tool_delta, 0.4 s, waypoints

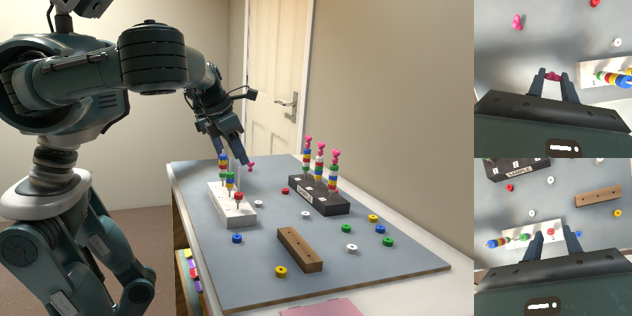R 15 260 811, 41 90 13, 30 1 -95, 40. L -50 330 1111, 37 93 -1, -4 0 -100, 30. Base. Camera 460, 1 31 95, 100 -2 0

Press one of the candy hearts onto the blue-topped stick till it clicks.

R489573536500498499500 L524585450511500473490 B500500500
